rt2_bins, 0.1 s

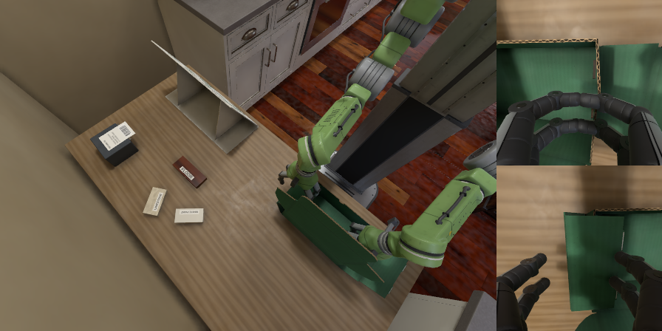R 459 -153 887, 1 6 -100, 2 100 6, 88, tips 19 -50 147, 18 55 148, -18 50 146, -18 -50 147. L 466 95 862, 1 -19 -98, 4 98 -19, 0, tips 18 5 129, 18 -4 129, -18 -5 130, -18 4 130. Base. Camera 767 -116 1625, -31 -27 -91, -69 73 2

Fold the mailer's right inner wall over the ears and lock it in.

0 128 127 127 135 128 128 90 128 128 128 128 128 128 128 128 128 128 128 128 128 128 128 128 128 128 255 128 128 128 128 128 128 128 128 128 128 128 128 128 128 128
